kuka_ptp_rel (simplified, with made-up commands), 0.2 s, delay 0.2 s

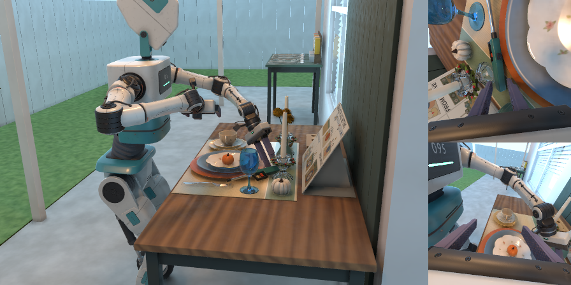R joints 51 81 -52 130 -40 51 -63, 324 -106 260, 0 91 -42, 100 0 0, 118. L joints 75 12 -93 75 62 -45 116, 601 -86 42, 42 -44 -79, -55 57 -61, 38. Torso joints 329. Base. Camera 611 -1765 679, -14 94 -31, 99 14 -3

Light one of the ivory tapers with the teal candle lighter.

L: PTP_REL {A1 -0.21, A2 -0.49, A3 0.02, A4 -0.81, A5 0.12, A6 0.20, A7 -0.37}
